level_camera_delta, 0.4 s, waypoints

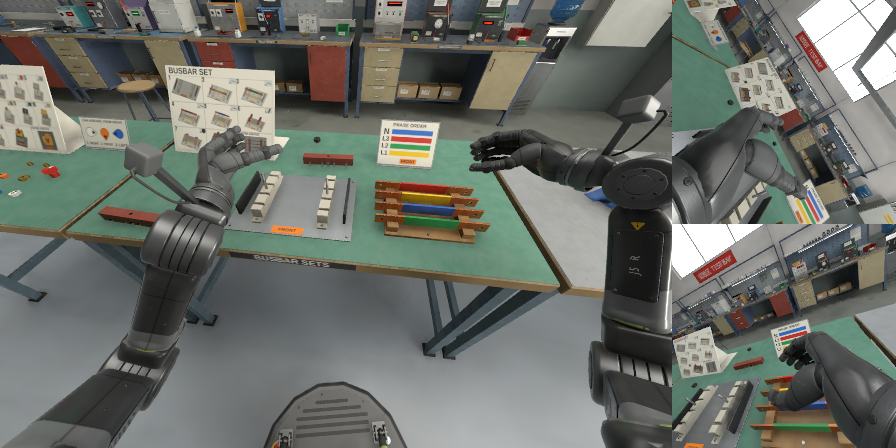R 294 245 415, -80 47 37, 35 -13 93, 49, tips 15 14 125, 21 77 126, 4 78 125, -12 78 122, -27 84 110. L -148 200 389, 62 -8 78, 78 -6 -62, 96, tips 15 12 123, 21 -106 124, 4 -106 125, -13 -107 122, -28 -104 102. Base. Camera 480, 0 74 68, 100 0 0

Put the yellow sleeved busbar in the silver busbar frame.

R494545538495492483486t500507500i500493500m500492500r500494500l500506499 L500500500500500500500 B500500500
